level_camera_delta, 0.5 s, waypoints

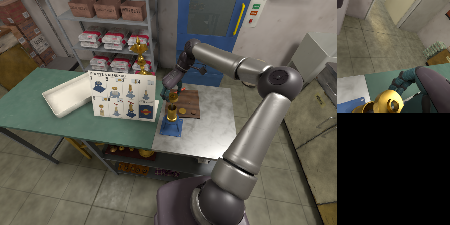R 18 533 516, 0 100 0, -82 0 -57, 51, tips 15 12 124, 24 77 125, 6 78 125, -10 42 56, -22 41 51. Base. Head -6 52. Camera 811, 0 79 62, 100 0 0

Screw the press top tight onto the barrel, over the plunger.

R500531498505500503485t502525496i499488498m500488497r500500501l501499501 B500500500
